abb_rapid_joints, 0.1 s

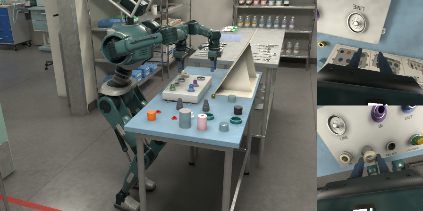R joints 106 0 -98 103 -75 79 101, 311 86 132, -1 0 -100, -1 -100 0, 38. L joints 93 47 -92 98 -88 90 -129, 480 218 114, 0 -1 -100, 0 100 -1, 46. Torso joints 377. Base. Camera 945 -1804 728, -36 85 -38, 93 37 -3
T_ROB_R: MoveAbsJ [106.1,-0.4,-98.3,102.9,-75.4,78.6,101.2], vmax, fine, tool0;
T_ROB_R: g_MoveTo 37.7;
T_ROB_L: MoveAbsJ [92.6,46.9,-91.5,98.3,-88.0,89.6,-128.9], vmax, fine, tool0;
T_ROB_L: g_MoveTo 46.1;
Set_torso [376.6];
Set_base [0.0,0.0,0.0];

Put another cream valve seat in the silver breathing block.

T_ROB_R: MoveAbsJ [104.4,-2.8,-99.9,101.2,-77.0,77.3,101.3], vmax, fine, tool0;
T_ROB_R: g_MoveTo 32.9;
Set_base [0.0,-0.1,0.0];
